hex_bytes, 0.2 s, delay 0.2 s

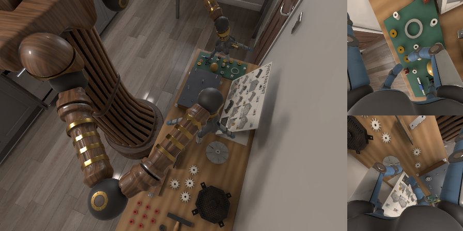R 106 781 272, 0 100 0, 22 0 98, 31, tips 0 -25 179, 145 0 159, 0 25 179, -145 0 159. L 361 985 881, 37 93 -1, -2 0 -100, 28, tips 0 24 163, 146 0 157, 0 -24 163, -144 0 160. Base. Camera 1938, -2 91 41, 100 2 0

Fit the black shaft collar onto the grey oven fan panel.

8047FC7FF800800800D768008008008008008008008008008008008007F280380D800800800DB3800800800800800800800800800800800800800800800
